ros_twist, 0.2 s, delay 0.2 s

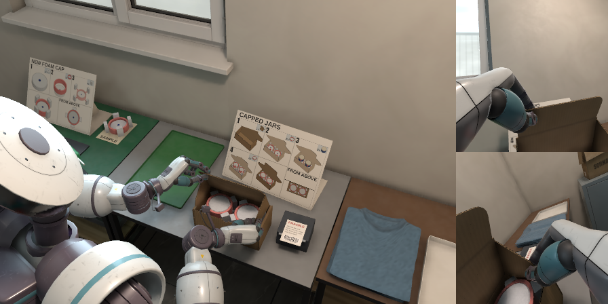R 655 -87 147, 85 18 -49, 26 -96 9, 0, tips 21 47 154, 25 66 156, 8 55 81. L 620 114 289, 73 -41 -54, -65 -17 -74, 0, tips 20 -52 152, 24 -70 154, 9 -55 79. Base. Camera -129 -640 1376, 56 48 -68, 63 -77 -2

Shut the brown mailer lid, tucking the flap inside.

right_twist: {linear: {x: 0.000, y: 0.000, z: 0.000}, angular: {x: 0.00, y: 0.00, z: 0.00}}
right_gripper: {position: 0.000}
right_thumb: {thumb_x: 0.000, thumb_y: 0.000, thumb_z: 0.000}
right_index: {index_x: 0.000, index_y: 0.000, index_z: 0.000}
right_middle: {middle_x: 0.000, middle_y: 0.000, middle_z: 0.000}
left_twist: {linear: {x: -0.024, y: -0.010, z: -0.036}, angular: {x: 0.17, y: -0.65, z: -0.04}}
left_gripper: {position: 0.000}
left_thumb: {thumb_x: 0.000, thumb_y: 0.000, thumb_z: 0.000}
left_index: {index_x: 0.000, index_y: 0.000, index_z: 0.000}
left_middle: {middle_x: 0.000, middle_y: 0.000, middle_z: 0.000}
cmd_vel: {linear: {x: 0.000, y: 0.000}, angular: {z: 0.00}}
